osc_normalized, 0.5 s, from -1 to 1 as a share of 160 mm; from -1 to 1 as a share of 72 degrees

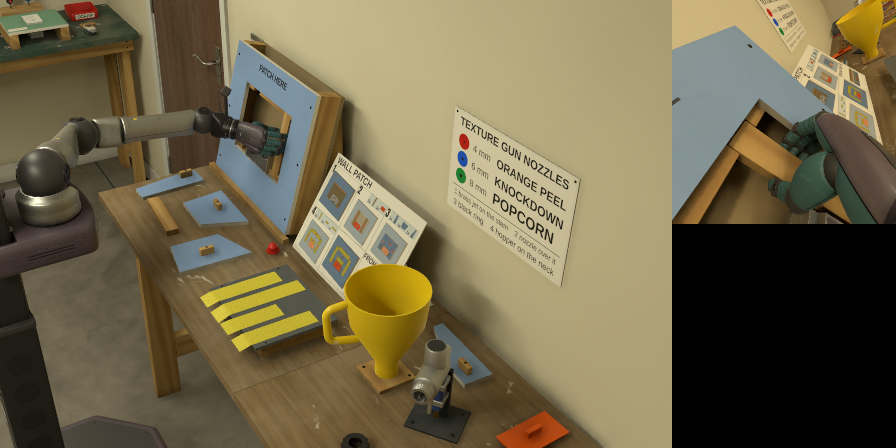R 756 159 255, 96 -5 -28, -4 -100 3, 31, tips 14 25 123, 20 71 125, 4 71 125, -12 71 121, -28 68 110. Base. Camera -239 -1824 1334, 43 73 -53, 86 -50 1

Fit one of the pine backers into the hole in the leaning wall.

[-0.132, 0.002, 0.031, 0.000, 0.002, 0.000, 0.66, -0.045, -0.244, 0.197, 0.005, 0.160, 0.082, -0.005, 0.090, 0.040, -0.003, 0.038, 0.012, 0.000, 0.000, 0.000, 0.009, 0.000, -0.002]
